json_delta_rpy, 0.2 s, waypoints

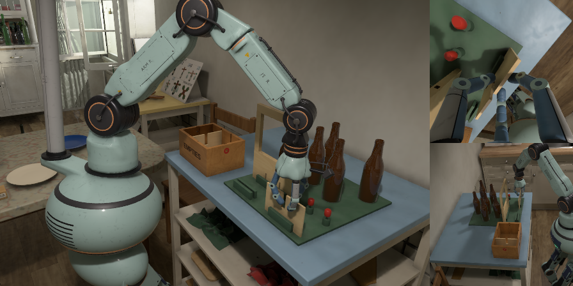R 130 -501 93, 0 1 -100, -89 46 0, 25, tips 0 -21 146, 18 10 146, -18 10 146. Base. Camera -635 -735 596, 78 49 -39, 53 -85 1

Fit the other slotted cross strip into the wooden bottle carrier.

{"arm": {"position": {"x": 0.1, "y": 0.0, "z": -0.1}, "rotation": {"roll": -0.1, "pitch": 0.0, "yaw": 0.0}, "grip": 0.14, "thumb": {"thumb_x": 0.0, "thumb_y": 4.0, "thumb_z": 0.0}, "index": {"index_x": -4.0, "index_y": -2.0, "index_z": 0.0}, "middle": {"middle_x": 4.0, "middle_y": -2.0, "middle_z": 0.0}}}
